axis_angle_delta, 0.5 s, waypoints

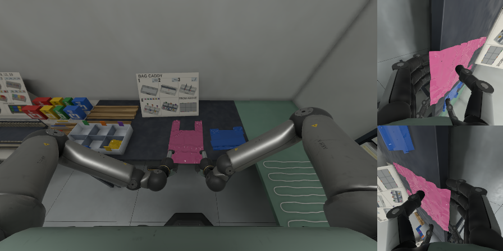R 451 -72 767, 70 14 -70, -71 -1 -70, 45, tips 0 -42 145, 23 21 146, 0 20 146, -23 21 146. L 453 89 769, 70 -14 -70, 71 0 71, 45, tips 0 42 145, 23 -23 146, 0 -21 146, -23 -21 146. Base. Head 0 49. Camera 133 0 1431, 66 0 -75, 0 -100 0

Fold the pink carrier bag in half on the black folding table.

right position: -0.2 0.0 0.0; rotation: 0.43 -0.89 -0.15 0.1; gripper: 3.0; thumb: 0.0 1.1 0.0; index: 0.0 -0.7 0.1; middle: 0.0 -0.6 0.1; ring: 0.0 -0.7 0.1
left position: -0.2 0.0 0.0; rotation: 0.05 -0.91 0.42 0.1; gripper: 2.9; thumb: 0.0 -1.1 0.0; index: 0.0 0.6 0.0; middle: 0.0 0.6 0.0; ring: 0.0 0.6 0.0
